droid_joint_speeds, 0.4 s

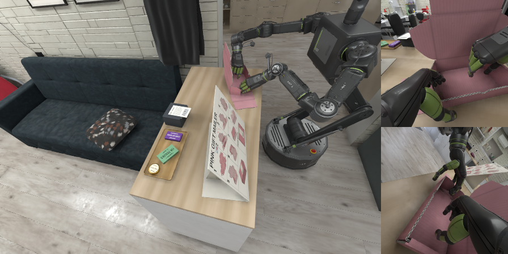R joints 80 24 -71 69 102 -71 -56, 567 -40 46, 13 3 -99, -7 100 2, 26, tips 15 18 124, 15 74 125, 6 43 74, -10 40 66, -22 39 60. L joints 59 44 -60 117 44 -70 88, 515 81 42, 8 -53 -84, -98 -19 2, 78, tips 15 0 124, 21 -93 126, 4 -93 125, -12 -94 121, -28 -95 107. Torso joints 363. Base. Camera 768 1011 761, 12 -65 -75, -99 -2 -13

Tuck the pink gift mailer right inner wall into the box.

[-0.11, 0.00, -0.09, -0.03, -0.03, 0.14, -0.09, 0.79, 0.001, 0.010, -0.001, 0.002, -0.009, -0.001, 0.000, 0.000, 0.000, 0.000, 0.000, 0.000, -0.002, 0.001, -0.001, 0.00, 0.00, 0.00, -0.01, 0.00, 0.01, 0.00, 0.20, 0.000, 0.000, 0.000, 0.000, 0.000, 0.000, 0.000, 0.000, 0.000, 0.000, 0.000, 0.000, 0.000, 0.000, 0.000, 0.002, 0.000, 0.000, 0.000]
